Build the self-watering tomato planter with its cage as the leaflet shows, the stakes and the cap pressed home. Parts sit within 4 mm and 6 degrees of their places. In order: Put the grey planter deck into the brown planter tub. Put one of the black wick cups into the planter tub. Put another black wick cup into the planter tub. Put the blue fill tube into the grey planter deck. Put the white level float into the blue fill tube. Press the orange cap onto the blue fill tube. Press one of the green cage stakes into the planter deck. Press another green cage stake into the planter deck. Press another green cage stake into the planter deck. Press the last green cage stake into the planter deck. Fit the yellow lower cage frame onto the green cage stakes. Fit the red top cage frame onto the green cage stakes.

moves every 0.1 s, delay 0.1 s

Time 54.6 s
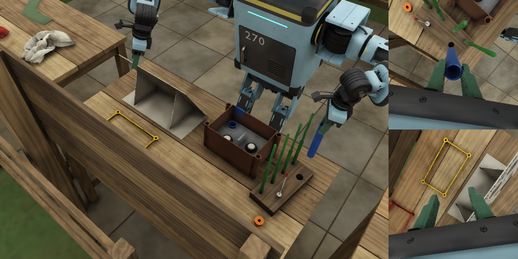C549 R438702513469595498492500600052e452651590 L607707434484599506532500595027e689667447

L499446500e488490488
L499446500
L498445500
L496449503500501500500
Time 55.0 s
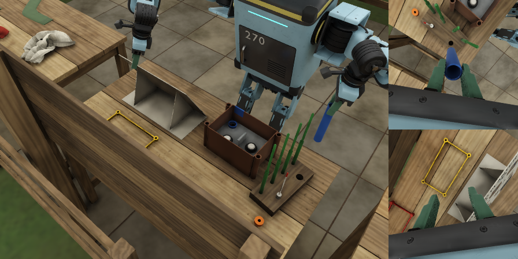C549 R438701513469595498492500600052e452650591 L607684434484598506532500595027e683663443

L487459512500503500500e475484484
L478474522500506500500e473483485
L471499528500508500500e475490487
L469521531500509500500e481497490
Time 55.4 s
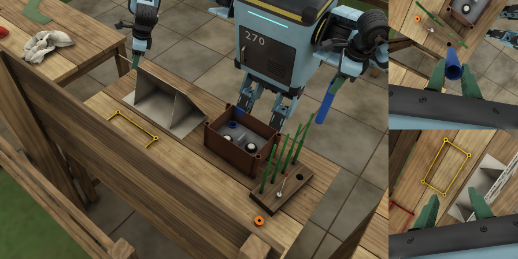C549 R438702513470595498492499600052e452651590 L602666439484599507537500593027e673656436

L469533531500509500500
L471535530500509501500
L471537530501509501500
L471537530501509501500
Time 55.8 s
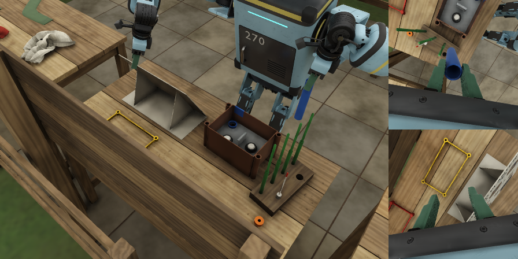C549 R438701513469595498492500600052e452651591 L589678452486599508548500588027e664656431

L471536530501508500500
L471536530500508500500
L471536530500509501500e459508490
L471535530500509501500e457509492
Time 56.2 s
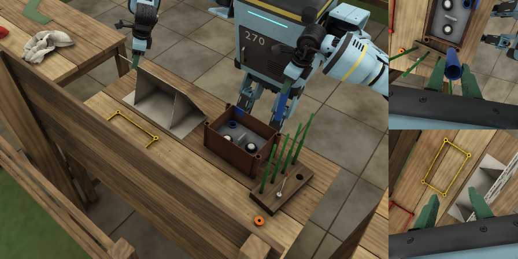C549 R438701513469595498492499600052e452651591 L576693465488599510559499581027e649660426

L471536530500508500500e453513494
L471535530501508500500
L471536530501508500500
L471536530500508501500
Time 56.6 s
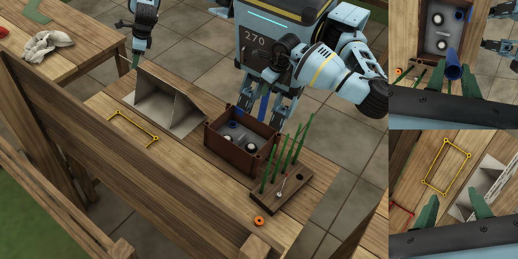C549 R438701513469595498492500600052e452651591 L564709477489599512569499573027e629665424

L471535530500509501500
L471534530500509501500
L472534529500508500500
L475532527500507500500
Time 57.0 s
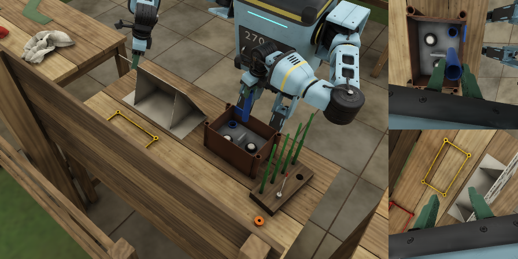C549 R438701513469595498492499600052e452651591 L553723489490599513577499564027e608675427

L481524520500505500500e473512512
L487516513500504501500
L493507506
hold
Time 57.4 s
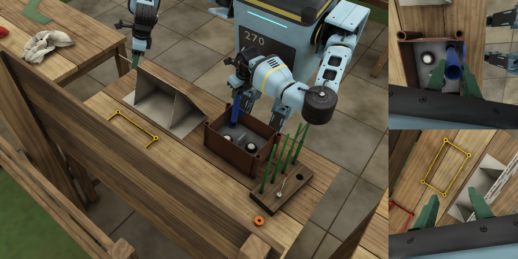C549 R438702514470595498492499600052e452651590 L543735499492599513582499557027e595681432

hold
hold
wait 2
Le498486499
Le496472498
